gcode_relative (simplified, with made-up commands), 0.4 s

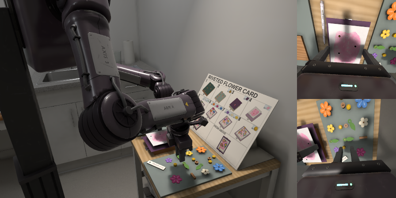R 333 -279 73, 15 12 -98, -37 -91 -17, 24. L 406 -108 56, 0 1 -100, -31 -95 0, 106. Base. Camera -127 -729 567, 55 75 -37, 79 -61 -6

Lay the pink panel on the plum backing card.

T1 G91 G1 X6.9 Y-20.9 Z-5.5 A-6.5 B7.6 C3.9 S23.5
T2 G91 G1 X0.3 Y0.1 Z-0.2 A0.0 B0.0 C0.0 S96.3
